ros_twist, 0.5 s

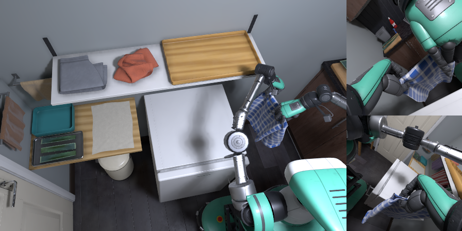R 399 -57 360, 0 0 -100, 1 100 0, 2, tips 14 30 124, 20 46 124, 4 49 124, -12 47 121, -28 90 109. L 547 -60 361, 0 1 -100, 3 100 1, 1, tips 15 -34 124, 20 -50 125, 3 -50 125, -12 -47 122, -28 -90 109. Base. Camera 8 589 1360, 45 -13 -88, -20 -98 4

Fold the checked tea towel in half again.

right_twist: {linear: {x: 0.000, y: 0.001, z: 0.000}, angular: {x: 0.00, y: 0.00, z: 0.00}}
right_gripper: {position: 0.000}
right_thumb: {thumb_x: 0.000, thumb_y: 0.000, thumb_z: 0.000}
right_index: {index_x: 0.000, index_y: 0.000, index_z: 0.000}
right_middle: {middle_x: 0.000, middle_y: 0.000, middle_z: 0.000}
right_ring: {ring_x: 0.000, ring_y: 0.000, ring_z: 0.000}
right_little: {little_x: 0.000, little_y: 0.000, little_z: 0.000}
left_twist: {linear: {x: 0.000, y: 0.001, z: 0.000}, angular: {x: 0.00, y: 0.00, z: 0.00}}
left_gripper: {position: 0.000}
left_thumb: {thumb_x: 0.000, thumb_y: 0.000, thumb_z: 0.000}
left_index: {index_x: 0.000, index_y: 0.000, index_z: 0.000}
left_middle: {middle_x: 0.000, middle_y: 0.000, middle_z: 0.000}
left_ring: {ring_x: 0.000, ring_y: 0.000, ring_z: 0.000}
left_little: {little_x: 0.000, little_y: 0.000, little_z: 0.000}
cmd_vel: {linear: {x: -0.001, y: 0.003}, angular: {z: 0.000}}
